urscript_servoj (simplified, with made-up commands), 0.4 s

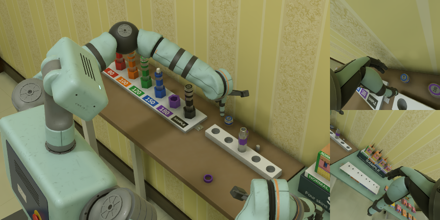R joints 129 134 -83 118 139 -107 47, 317 -472 329, 0 0 -100, 100 0 0, 81, tips 13 -10 103, 18 89 104, 3 90 105. L joints 109 33 -102 79 109 -104 163, 601 103 87, 8 -4 -100, -51 -86 -1, 53, tips 13 -6 105, 20 -72 105, 5 -72 105. Torso joints 225. Base. Camera -212 -875 1237, 39 63 -67, 82 -57 -5
right: servoj([2.2466, 2.3449, -1.4509, 2.0569, 2.4253, -1.8598, 0.8146])
right: rq_move(0)
right: set_thumb([0.013, -0.010, 0.103])
right: set_index([0.018, 0.089, 0.104])
right: set_middle([0.003, 0.090, 0.105])
left: servoj([1.9019, 0.5746, -1.7846, 1.3708, 1.9031, -1.8201, 2.8480])
left: rq_move(87)
left: set_thumb([0.013, -0.006, 0.105])
left: set_index([0.020, -0.072, 0.105])
left: set_middle([0.005, -0.072, 0.105])
set_torso([0.225])
set_base([0.000, 0.000, 0.0000])

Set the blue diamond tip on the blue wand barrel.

right: servoj([2.2465, 2.3455, -1.4491, 2.0583, 2.4274, -1.8610, 0.8162])
left: servoj([1.8432, 0.3912, -1.8134, 1.0388, 1.9952, -1.8628, 2.9424])
left: rq_move(86)
left: set_middle([0.005, -0.072, 0.106])
set_base([0.000, 0.000, -0.0001])
